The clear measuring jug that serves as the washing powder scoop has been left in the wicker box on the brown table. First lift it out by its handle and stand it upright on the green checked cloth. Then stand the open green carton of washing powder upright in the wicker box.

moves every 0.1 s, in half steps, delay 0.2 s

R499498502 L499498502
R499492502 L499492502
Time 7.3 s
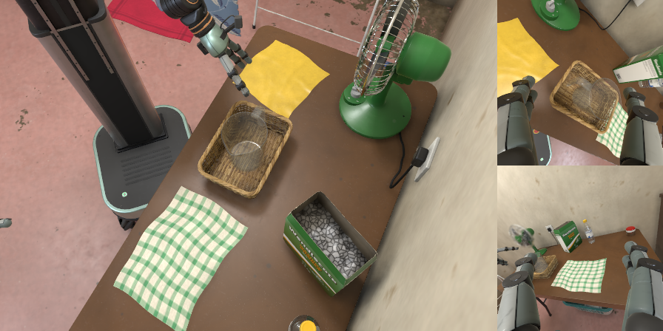C566 R371694291598513486483531407126t500425646i512574647m488574647e302668376 L488715410556576466503458409126t500575645i512426647m488426647e456643504

R499478502e500482500 L499478502e502480501
R499464502e500464500 L501464503e500464500
R499454502e500456500 L501456503e500456500
R501454503e500458500 L499456502e503458499
R499460502e502458501 L499460502e496462499
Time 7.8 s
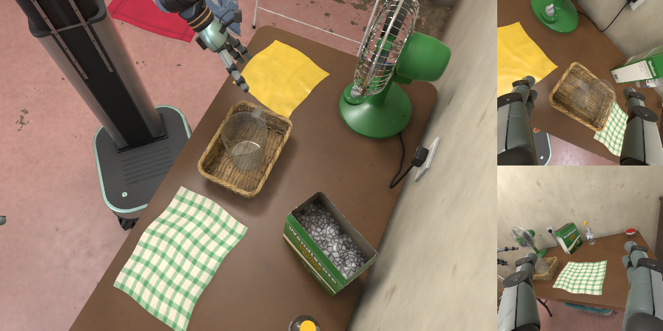C566 R371686291598513486483531407126t500425646i512574647m488574647e301662376 L488707410556576466503458409126t500575645i512426647m488426647e457637505

R499478502e503472499 L499478502e491476499
hold
hold
hold
hold
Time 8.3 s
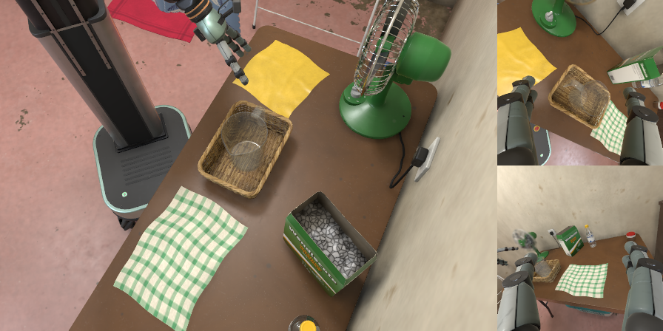C566 R371682291598513486483531407126t500425646i512574647m488574647e302656376 L488703410556576467503458409126t500575645i512426647m488426647e455631504

L501498503497498501500t500499500i500501500m500501500
L499502502491488506500t500491500i500509500m500509500
L499506502483476515500t500488500i500512500m500512500
L500510500473462523500t500489500i500511500m500511500
L500514500465450527500t500492500i500511500m500511500
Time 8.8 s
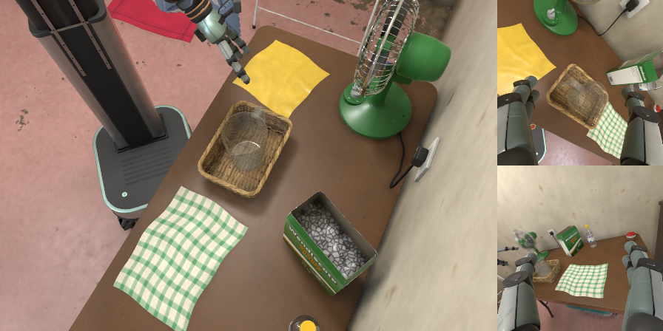C566 R371682291598513486483531407126t500425646i512574647m488574647e302656376 L488704410555577466514452413116t500567646i512434647m488434647e456631504

L498514499463444530500t500493500i500511500m500511500
L497514501462442532500t500494500i500511500m500511500
L499514502462440532500t500494500i500511500m500511500
L499514502463440533500t500494500i500511500m500511500
L500514500463438533500t500493500i500511500m500511500
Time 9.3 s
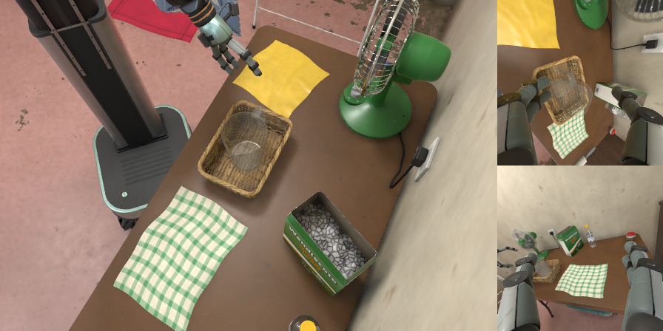C566 R371682291598513486483531407126t500425646i512574647m488574647e302656376 L488708410550580467565440454088t500556646i512450647m488450647e459632503

L500514500463436533500t500492500i500511500m500511500
L499514502464438532500t500491500i500512500m500512500
L499514502464436532500t500491500i500512500m500512500
L500512500466436533500t500491500i500512500m500512500
L500510500467436531500t500490500i500506500m500506500
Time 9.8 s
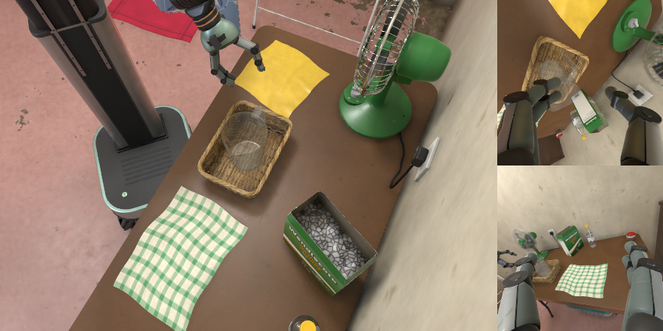C566 R371682291598513486483531407126t500425646i512574647m488574647e302656376 L488713409545583467589460521060t500544646i512467647m488467647e461632502

L502512501470436530500t500489500i500505500m500505500
L502512501469434532500t500488500
L502510501469434532500t500497499i500504499m500504499
L501510503469432532500t500491497i500509498m500509498
L502510501470434530500t500496499i500502499m500502499
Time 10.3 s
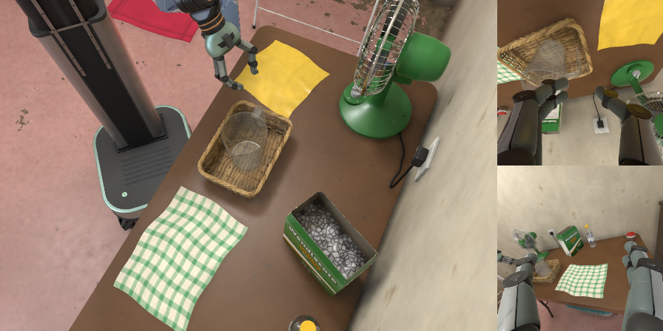C566 R371682291598513486483531407126t500425646i512574647m488574647e302656376 L488716409540586468564499577037t500529646i512476647m488476647e464632500

L502510501470432530500t500490498i500505499m500505499
L502510501473432530500t500499501i500496501m500496501
L502510501473434530500t500501501
L503510499473432530500
L503508499474432531500
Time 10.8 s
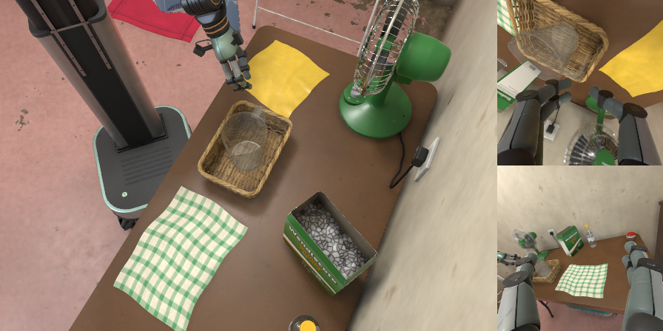C566 R371682291598513486483531407126t500425646i512574647m488574647e302656376 L489720409535588468502534594028t500524645i512478646m488478646e467632499

L502508501474432531500
L503508502476432529500
L504508501476430529500
L504508501477430528500
L504506501478430529500
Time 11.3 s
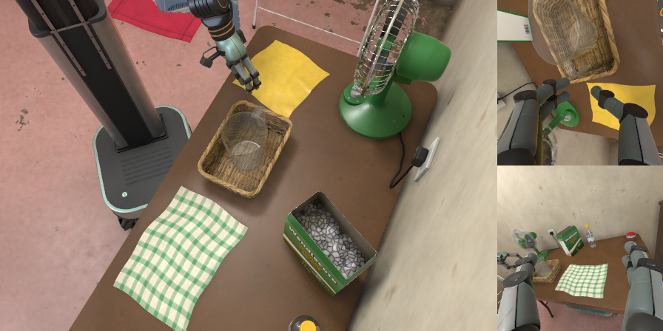C566 R371682291598513486483531407126t500425646i512574647m488574647e302656376 L490723408530590468432544558031t500525645i512477647m488477647e469632497

L503506499477430530500
L504506501478430529500
L506506502479430527500
L504506501478428529500
L504506501479430527500
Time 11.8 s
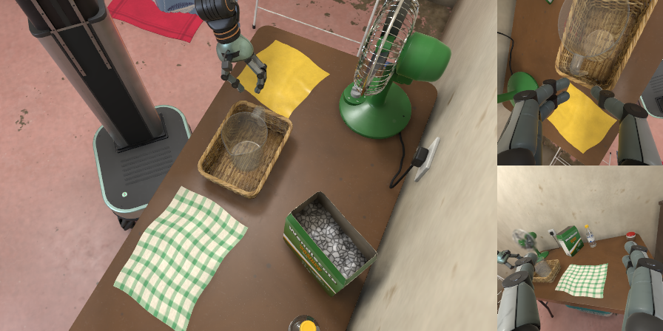C566 R371682291598513486483531407126t500425646i512574647m488574647e302656376 L491725408527591469404528500031t500525645i512477647m488477647e472632496

L504504501482436527500
L504502501484444523500
L504502501489456517500
L502502501492470512500
R498498503 L499500502496484507500
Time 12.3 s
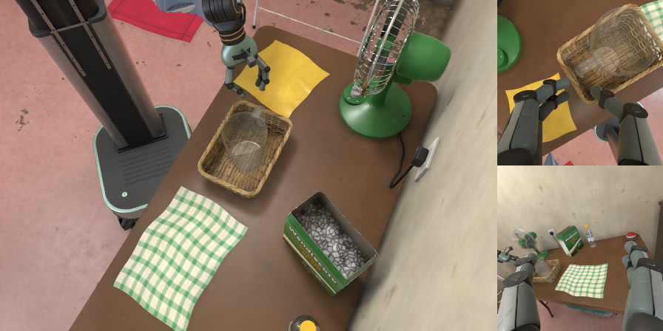C566 R371682291598513486483531407126t500425646i512574647m488574647e302656376 L493726408524592469416503446031t500525645i512477647m488477647e474632494

hold
hold
hold
hold
hold
L498496503
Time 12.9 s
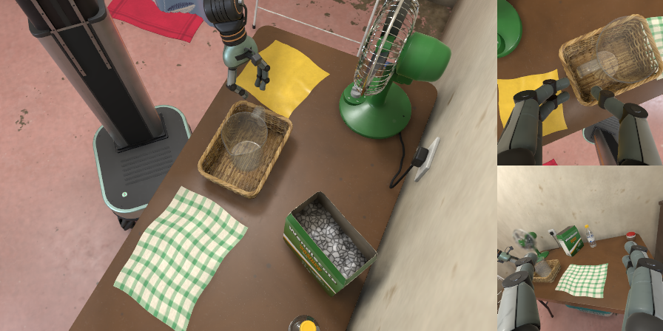C566 R371682291598513486482531407126t500425646i512574647m488574647e302656376 L493726408523592469420500440031t500525645i512477647m488477647e474632494

hold
hold
hold
L502514497497500498500
L507532490493500496500
L509548487491500492500
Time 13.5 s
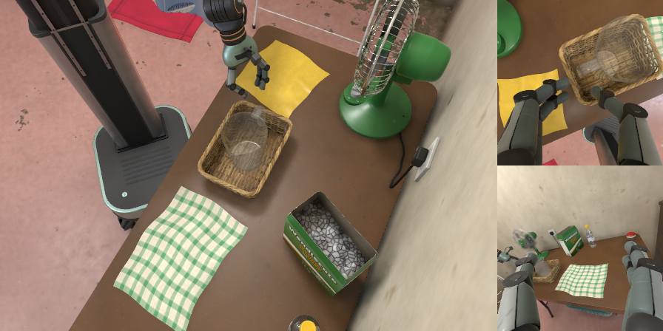C566 R371682291598513486482531407126t500425646i512574647m488574647e302656376 L493726408523592469420500440031t500525645i512477647m488477647e473633494

L511556483488500489500
L511552483486500488500
L511544483485500490500
L509532487488500492500
L507522490492500494500
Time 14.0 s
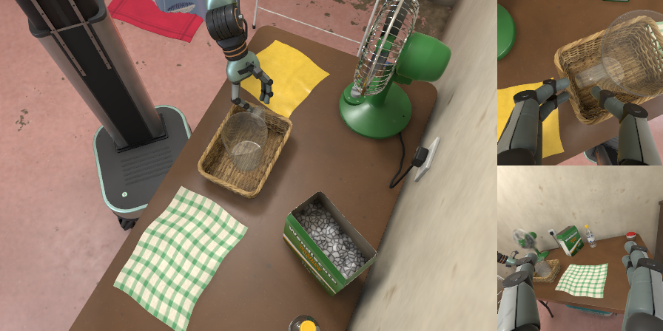C566 R371682291598513486482531407126t500425646i512574647m488574647e302656376 L496740403531586460420500440031t500525645i512477647m488477647e460645489

L503510495
hold
hold
hold
Lt500496500i500505500m500505500
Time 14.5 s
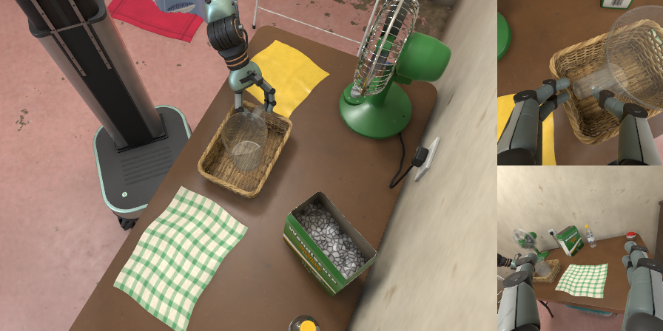C566 R371682291598513486483531407126t500425646i512574647m488574647e302656376 L498744401533583455420500440031t500525645i512477647m488477647e457647487

hold
Lt500496500i500505500m500505500
Lt500496500i500505500m500505500
Lt500496500i500505500m500505500
Lt500496500i500505500m500505500
Lt500496500i500505500m500505500
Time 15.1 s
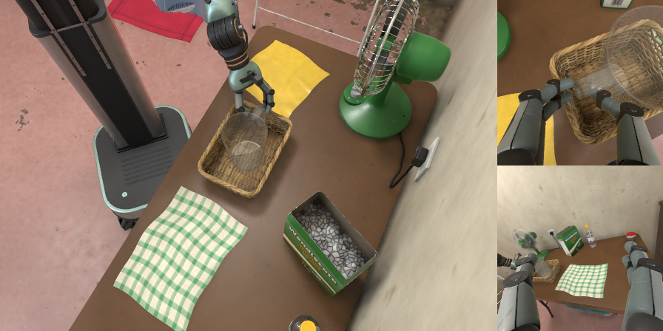C566 R371682291598513486483531407126t500425646i512574647m488574647e302656376 L498744401533583455420500440018t500519645i512484647m488484647e457647487

Lt500496500i500500499m500505500
Lt500496500i500499500m500505500
Lt500496500m500505500
Lt500496500m500500499
Lt500498500m500500499
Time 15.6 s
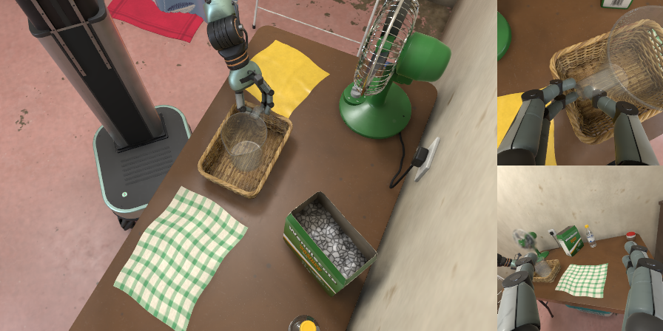C566 R371682291598513486483531407126t500425646i512574647m488574647e302656376 L498744401533583455420500440008t500512646i512485647m488489647e457647487

Lt500493497i500507498m500508497
Lt500486493i500513495m500515494
Lt500488494i500510496m500513495
Lt500487494i500508497m500513495
L499492502497500501500t500486493i500508496
L501484503493500503500
L501474503489500505500
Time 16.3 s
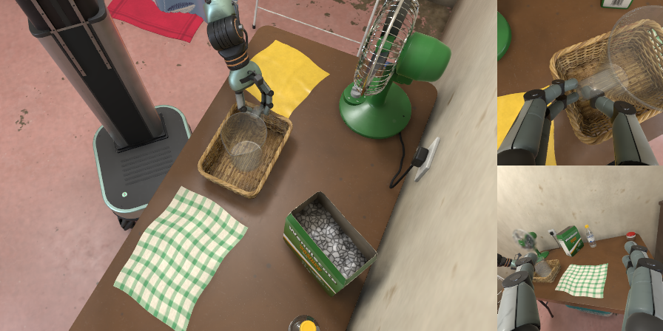C566 R371682291598513486483531407126t500425646i512574647m488574647e302656376 L498744401533583455420500440004t500511645i512489646m488491646e457647487

L500462500488500507500i500507497m500513494
L502448494489500505500t500484491i500508497m500515493
L504432486492500504500t500481490i500510496m500517492
L505426482t500479488i500511495m500519491
L504430479
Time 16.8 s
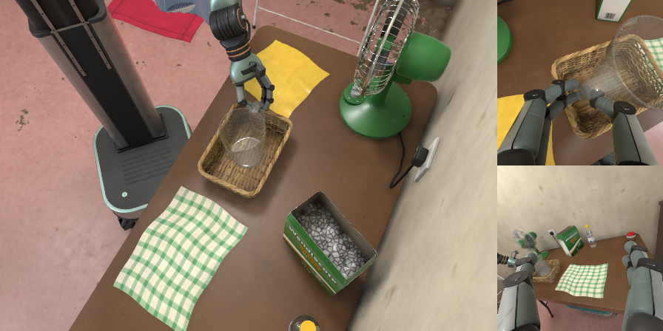C566 R371682292598513486483531407126t500425646i512574647m488574647e302656376 L498734400530581449420491440004t500511645i512490645m488491646e466639493

L502440482497500501500
L502456489
L502472494
L498486499
hold
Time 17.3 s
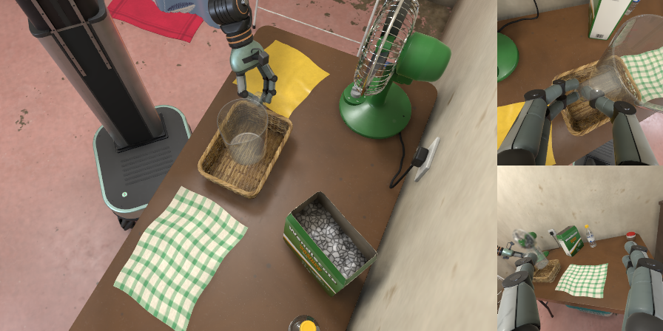C566 R371682291598513486483531407126t500425646i512574647m488574647e302656376 L499719395529580448420490440003t500510644i512490645m488491646e478630493

L499498502
hold
L494498491497504501500
L487500472499510502500
L477504451500516500500
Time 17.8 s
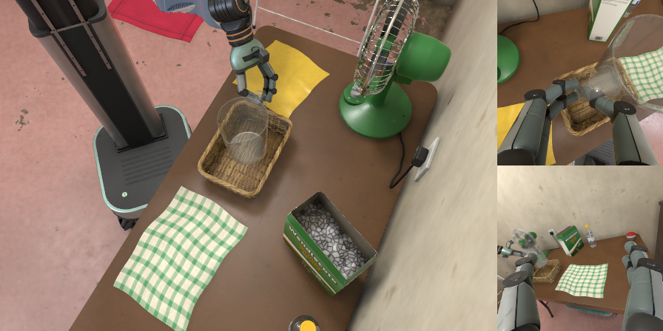C566 R371682291598513486482531407126t500425646i512574647m488574647e302656376 L499718394528580447420490441003t500510644i512490645m488491646e478630493

L471506432500520500500
L464506418500524500500
L461504411502528501500
L461506411502530501500
L460506408500530500500
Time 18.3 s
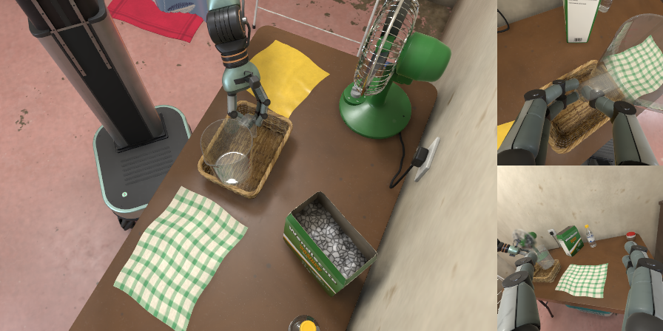C566 R371682291598513486482531407126t500425646i512574647m488574647e302656376 L491720375517581444410490458003t500510644i512490645m488491646e466647482

L460506408500528500500
L461506411500528500500
L460506408499530502500
L461506411502528501500
L460506408502528501500
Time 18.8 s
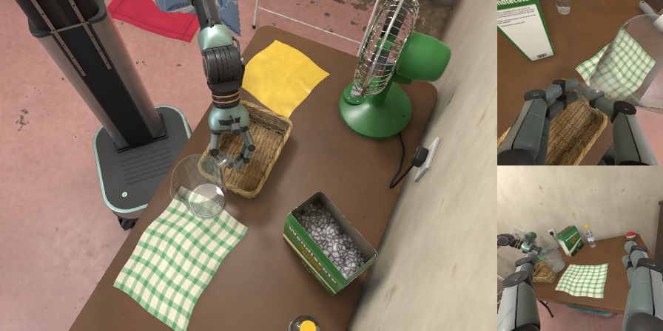C566 R371682291598513486482531407126t500425646i512574647m488574647e301656376 L480723349502581442402490484003t500510644i512490645m488491646e455660458

L462506409500530500500
L464514413500528500500
L465528416500526500500
L469546431500522500500
L479562452500516500500
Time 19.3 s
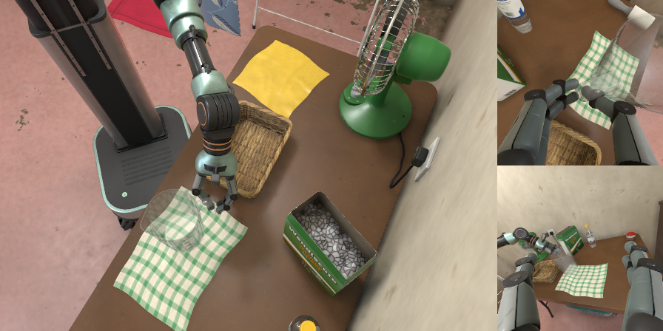C566 R371682291598513486482531407126t500425646i512574647m488574647e301656376 L469728324487582444401491510003t500510644i512490645m488491646e450662430

L488566475500508500500i500510496
L497554493
L501540503
L501528506
L501516503
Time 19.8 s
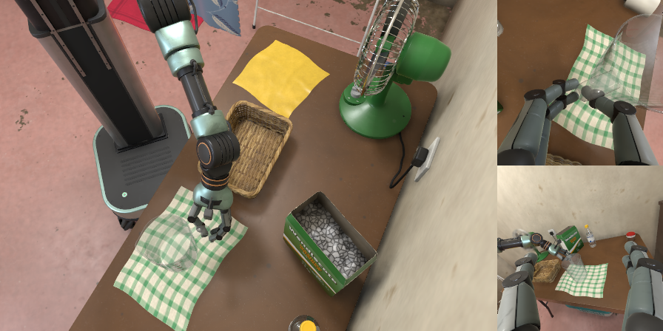C566 R371682291598513486482531407126t500425646i512574647m488574647e301656377 L466744317483582446402491518003t500510644i512490645m488491646e450658414

hold
hold
hold
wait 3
L499496504
hold
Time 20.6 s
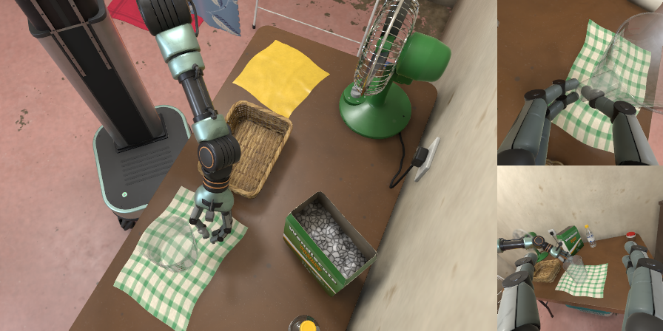C566 R371682291598513486483531407126t500425646i512574647m488574647e301656377 L466746317483582446402491517003t500510644i512490645m488491646e451657412

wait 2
L501498503t500489495i500505498m500510496
Lt500499500i500501500m500501500
Lt500501500i500499500m500499500
Lt500502500i500497500m500497500
Lt500503500i500496500m500496500
Lt500508500i500491500m500490500
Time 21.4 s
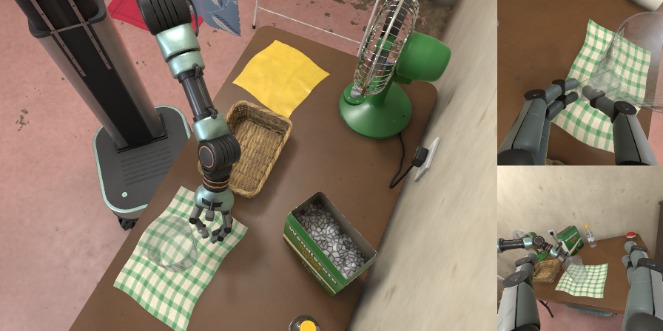C566 R371682291598513486483531407126t500425646i512574647m488574647e301656377 L466746317483582446402491517007t500513645i512488646m488489646e451657413

Lt500512500i500491501m500489500
Lt500509500
hold
Lt500501500i500498500
L501488506504500498500
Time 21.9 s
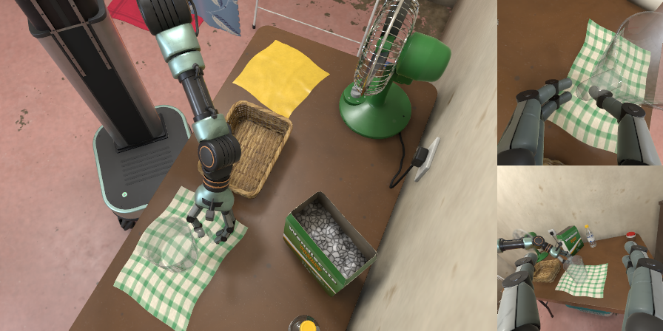C566 R371682291598513486483531407126t500425646i512574647m488574647e301656376 L466746317483582446402491517029t500524645i512479646m488478646e451657413

L504474515509500497500
L506456523515500496500
L509440530521502495500
L508434527519500493500
L508438524515500496500
